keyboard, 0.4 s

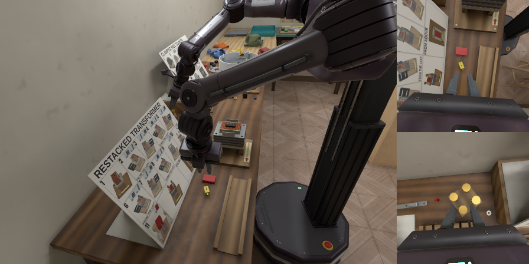R -161 511 978, -41 91 11, 27 0 96, 34. L -9 487 497, 7 97 25, 96 0 -27, 20. Base. Camera 629, -3 57 82, 100 6 0

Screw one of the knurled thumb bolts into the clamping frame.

R> f7
